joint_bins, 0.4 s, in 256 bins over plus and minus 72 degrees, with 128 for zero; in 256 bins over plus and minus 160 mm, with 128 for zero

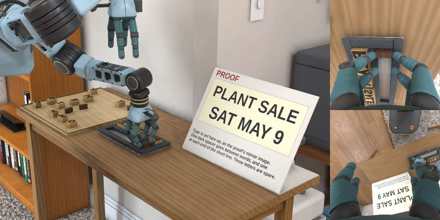R joints 134 75 -105 125 -64 106 143, 343 -280 425, 0 0 -100, 0 100 0, 112, tips 19 -66 131, 19 66 131, -19 66 131, -19 -66 131. L joints 39 -2 -60 66 27 -92 75, 458 -15 39, 4 9 -99, -93 -36 -7, 31, tips 19 22 131, 19 -25 131, -19 -21 131, -19 21 131. Torso joints 738. Base. Camera 47 -1586 736, 28 90 -34, 95 -30 0

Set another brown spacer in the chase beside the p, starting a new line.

128 128 128 128 128 128 128 255 128 128 128 128 128 128 128 128 128 128 128 128 128 127 128 127 128 128 128 34 128 126 127 128 134 127 128 133 127 128 123 127 128 128 128 128
